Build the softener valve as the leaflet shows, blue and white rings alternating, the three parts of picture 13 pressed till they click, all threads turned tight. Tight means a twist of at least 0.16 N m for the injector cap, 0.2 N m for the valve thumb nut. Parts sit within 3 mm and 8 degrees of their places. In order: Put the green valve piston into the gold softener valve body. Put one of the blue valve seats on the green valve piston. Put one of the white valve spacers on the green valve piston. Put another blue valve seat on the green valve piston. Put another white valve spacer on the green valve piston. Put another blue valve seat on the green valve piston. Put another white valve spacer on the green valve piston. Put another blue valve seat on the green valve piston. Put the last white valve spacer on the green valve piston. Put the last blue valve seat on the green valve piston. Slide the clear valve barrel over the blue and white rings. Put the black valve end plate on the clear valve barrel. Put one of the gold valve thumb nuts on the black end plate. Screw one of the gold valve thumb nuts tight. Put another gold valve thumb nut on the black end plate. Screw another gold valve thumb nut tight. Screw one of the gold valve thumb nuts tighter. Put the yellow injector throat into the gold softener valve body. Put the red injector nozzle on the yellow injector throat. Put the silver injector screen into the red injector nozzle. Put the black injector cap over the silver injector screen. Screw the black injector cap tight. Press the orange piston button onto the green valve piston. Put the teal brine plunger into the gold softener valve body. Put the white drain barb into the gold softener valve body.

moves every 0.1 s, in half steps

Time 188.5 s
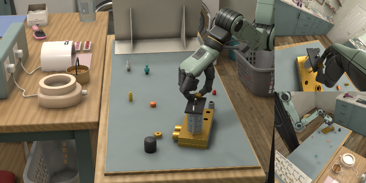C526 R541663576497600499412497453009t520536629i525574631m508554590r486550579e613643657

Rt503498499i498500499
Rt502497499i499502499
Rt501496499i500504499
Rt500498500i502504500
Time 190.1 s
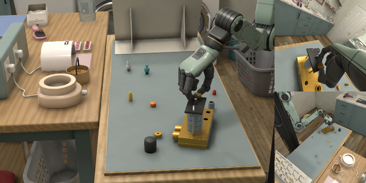C526 R541663576497600499412497453006t513537629i532571631m508554590r487550579e613643657

Rt509505497i495496497
Rt509505497i495495497
Rt508505497i496494497
hold
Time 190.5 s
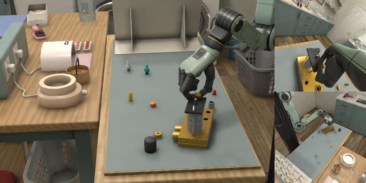C526 R541663576497600499412497453009t520536629i525574631m508554590r486550579e613643657

Rt502498499i499501499
Rt501496499i500504499
Rt500496499i501504500
Rt496498499i504502500
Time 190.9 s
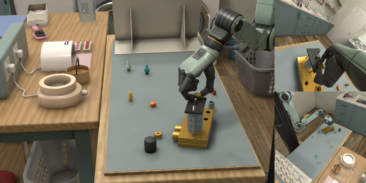C526 R541663575497600499412497453015t522531628i525578630m508554590r486550579e613643657

Rt491501500i508499500
Rt488503500i511496500
Rt489503500i509496500
Rt496505500i504495500
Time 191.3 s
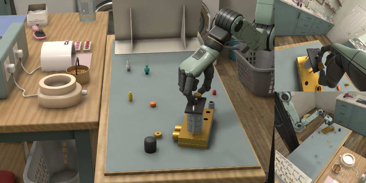C526 R541663576497600500412497453011t508534628i537574631m508554590r486550579e613643657

Rt502507499i498493498
Rt506509498i495491497
Rt507507499
hold
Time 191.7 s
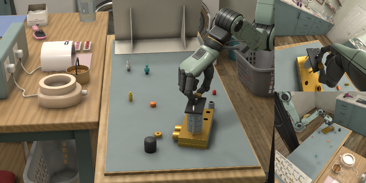C526 R541663576497600499412497453005t511538629i535569630m508554590r486550579e613643657

Rt506505498i496495498
Rt507505498i495495498
Rt508505497i495496497
Rt509505497i495496497
